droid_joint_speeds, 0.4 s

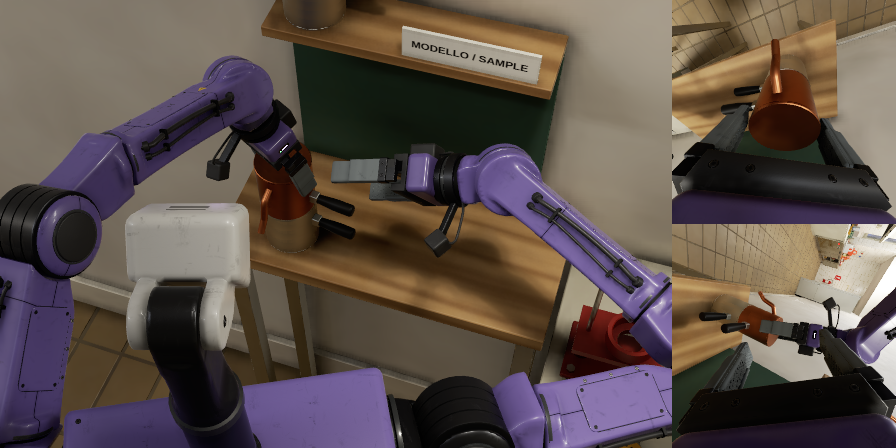R joints 155 94 34 128 -36 -47 32, 462 -193 248, 43 82 -38, -26 51 82, 94. L joints 132 -13 38 64 2 -66 3, 570 -92 172, 14 -21 -97, 82 57 0, 94. Torso joints 752. Base. Camera -336 -101 1277, 58 -4 -81, -13 -99 -5

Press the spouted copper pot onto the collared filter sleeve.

[0.00, 0.00, 0.00, 0.00, 0.00, 0.00, 0.00, 0.00, 0.17, 0.07, 0.07, -0.01, 0.11, -0.23, 0.07, 0.00, 0.000, 0.000, 0.000, 0.000]
